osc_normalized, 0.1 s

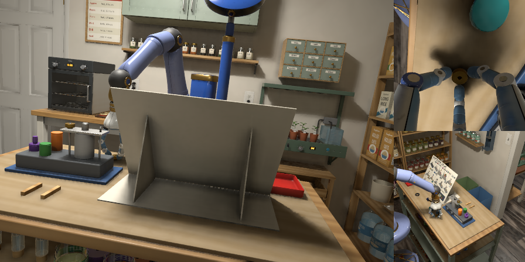R 448 -5 30, 0 0 -100, 99 13 0, 29, tips 0 -22 146, 20 12 147, -19 11 146. Base. Camera 1144 658 313, -87 -45 -18, -47 88 11

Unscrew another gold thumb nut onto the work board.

[0.018, 0.000, 0.101, 0.000, -0.001, -0.234, 0.58, 0.000, 0.000, 0.000, -0.005, -0.003, -0.006, 0.000, 0.000, 0.000, 0.000, 0.000, 0.000]
